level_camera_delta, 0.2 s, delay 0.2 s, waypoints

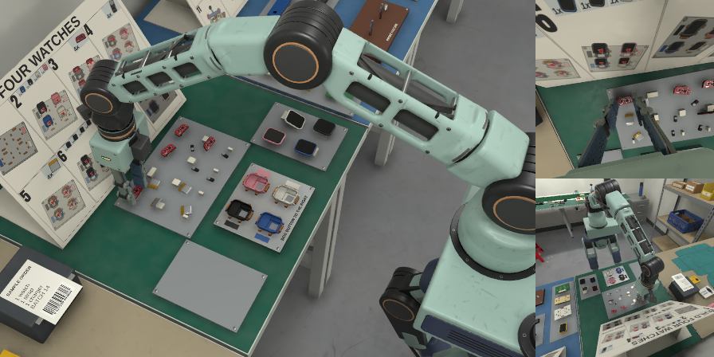R -256 1078 735, -1 100 0, 39 0 92, 31. Base. Camera 1114, 0 82 57, 100 0 0

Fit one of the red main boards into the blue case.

R502489499499500500497 B500500500
